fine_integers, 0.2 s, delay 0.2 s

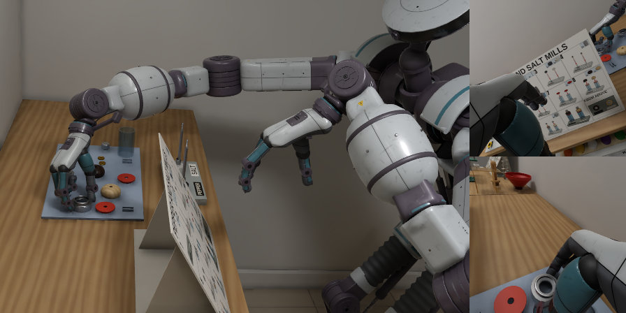R 936 -121 28, -22 30 -93, 80 60 0, 29, tips 22 23 153, 22 90 155, 8 55 90. L 563 211 251, 0 0 -100, -100 0 0, 119, tips 22 14 152, 30 -130 154, 6 -130 154. Base. Camera 1065 1231 809, -33 -85 -42, -94 30 13
93646,-12071,2837,-12544,-24891,-2417,2938,2221,2274,15316,2209,9046,15458,833,5458,9049,56281,21080,25144,22211,-22214,-2,11900,2153,1361,15192,2989,-12961,15359,580,-13013,15447,0,0,0

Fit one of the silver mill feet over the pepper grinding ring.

93320,-12210,6083,-12544,-24906,-2464,1355,2221,3874,15116,2409,7646,15258,887,5456,8502,56283,21072,25151,22209,-22217,-10,11900,2153,1361,15192,2989,-12961,15359,580,-13013,15447,8,6,1
